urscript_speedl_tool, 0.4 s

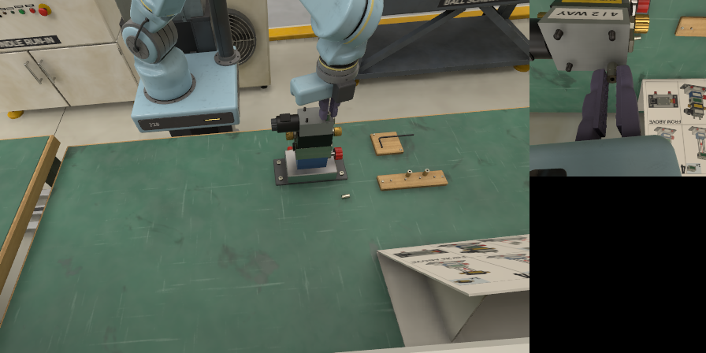R 105 435 442, 1 100 -1, 95 -1 30, 9. Base. Camera 654, -5 83 56, 100 5 0

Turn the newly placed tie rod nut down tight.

speedl(in_tool([-0.010, -0.006, 0.003, 0.00, 0.02, 2.21]), a=5)
rq_move(254)
set_base([0.000, 0.000, 0.000])
